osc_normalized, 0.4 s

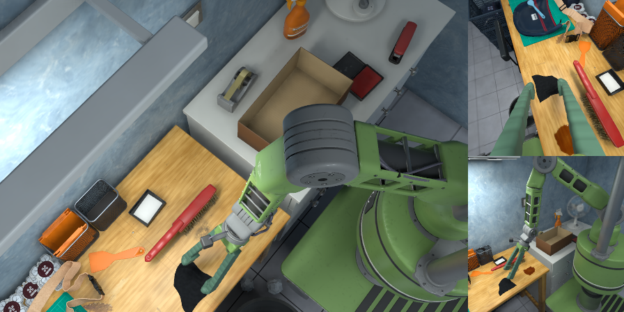R 433 451 84, 12 51 -85, 97 -23 0, 68. Camera 253 527 1454, 22 -26 -94, -77 -64 0

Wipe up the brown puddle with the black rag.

[0.056, 0.192, -0.379, 0.000, 0.000, 0.000, 0.20]
